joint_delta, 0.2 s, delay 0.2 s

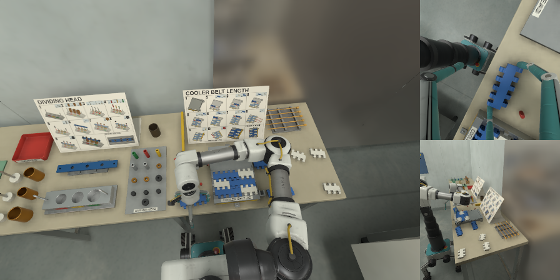R joints 78 19 -89 117 -94 91 -78, 264 51 21, -17 1 -99, 98 -7 -17, 144, tips 0 -77 200, 69 39 200, -69 39 200. Torso joints 367. Base. Head -6 60. Camera 68 -11 995, 49 -5 -87, -10 -99 0

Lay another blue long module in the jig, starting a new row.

R500500500500500500500477t500506501i489495502m510494501 B500500500
